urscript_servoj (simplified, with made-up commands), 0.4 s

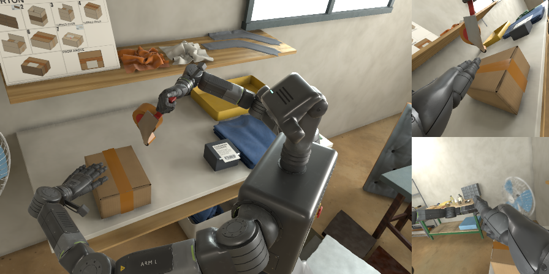R joints 70 50 -53 81 147 -77 -14, 449 -155 1148, -58 66 -48, 59 74 33, 0, tips 68 94 80, 22 44 72, 5 40 69, -12 40 70, -29 47 80. L joints 63 33 -60 60 121 -61 -75, 584 119 913, 8 -41 -91, -18 89 -42, 30, tips 56 -104 74, 27 -143 97, 4 -153 102, -17 -142 101, -40 -123 85. Torso joints 309. Base. Camera -81 680 1805, 34 -72 -60, -86 -49 10
right: servoj([1.2198, 0.8681, -0.9327, 1.4067, 2.5617, -1.3365, -0.2446])
right: rq_move(255)
right: set_thumb([0.068, 0.094, 0.080])
right: set_index([0.022, 0.044, 0.072])
right: set_middle([0.005, 0.040, 0.069])
right: set_ring([-0.012, 0.040, 0.070])
right: set_little([-0.029, 0.047, 0.080])
left: servoj([1.0995, 0.5748, -1.0467, 1.0428, 2.1172, -1.0707, -1.3052])
left: rq_move(177)
left: set_thumb([0.056, -0.104, 0.074])
left: set_index([0.027, -0.143, 0.097])
left: set_middle([0.004, -0.153, 0.102])
left: set_ring([-0.017, -0.142, 0.101])
left: set_little([-0.040, -0.123, 0.085])
set_torso([0.309])
set_base([0.000, 0.000, 0.0000])

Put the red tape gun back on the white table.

right: servoj([1.2265, 0.8677, -0.9332, 1.4099, 2.5515, -1.3340, -0.2509])
right: set_thumb([0.064, 0.095, 0.080])
right: set_index([0.022, 0.044, 0.070])
right: set_middle([0.005, 0.042, 0.065])
right: set_ring([-0.012, 0.041, 0.066])
right: set_little([-0.028, 0.046, 0.078])
left: servoj([1.0986, 0.5748, -1.0457, 1.0397, 2.1188, -1.0727, -1.3082])
left: set_thumb([0.055, -0.104, 0.075])
left: set_index([0.027, -0.142, 0.098])
left: set_ring([-0.018, -0.145, 0.097])
left: set_little([-0.040, -0.123, 0.086])
set_base([0.001, 0.005, -0.0150])
